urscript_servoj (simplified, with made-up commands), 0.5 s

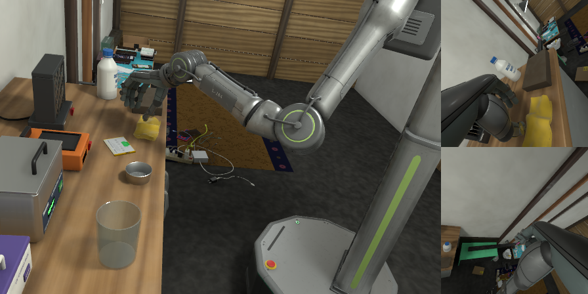R joints 132 14 22 15 -114 20, 673 -22 1725, 0 0 -100, 100 0 0, 114, tips 18 -13 147, 25 124 148, 5 125 149, -15 125 145, -33 123 122. L joints 7 32 98 32 -53 -18, 635 455 859, 26 16 -95, -92 34 -20, 42, tips 18 -25 148, 25 -85 149, 5 -85 149, -15 -85 145, -33 -88 130. Torso joints 841. Camera -11 1275 1365, 36 -79 -50, -85 -49 17
right: servoj([2.3059, 0.2452, 0.3804, 0.2641, -1.9912, 0.3510])
right: rq_move(0)
right: set_thumb([0.018, -0.013, 0.147])
right: set_index([0.025, 0.124, 0.148])
right: set_middle([0.005, 0.125, 0.149])
right: set_ring([-0.015, 0.125, 0.145])
right: set_little([-0.033, 0.123, 0.122])
left: servoj([0.1142, 0.5608, 1.7120, 0.5656, -0.9217, -0.3069])
left: rq_move(162)
left: set_thumb([0.018, -0.025, 0.148])
left: set_index([0.025, -0.085, 0.149])
left: set_middle([0.005, -0.085, 0.149])
left: set_ring([-0.015, -0.085, 0.145])
left: set_little([-0.033, -0.088, 0.130])
set_torso([0.841])

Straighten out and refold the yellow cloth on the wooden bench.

right: servoj([2.3059, 0.2446, 0.3798, 0.2637, -1.9901, 0.3512])
left: servoj([0.0793, 0.3930, 1.7863, 0.0087, -0.9004, 0.1421])
left: rq_move(166)
left: set_thumb([0.018, -0.026, 0.148])
left: set_index([0.025, -0.085, 0.150])
left: set_middle([0.005, -0.085, 0.150])
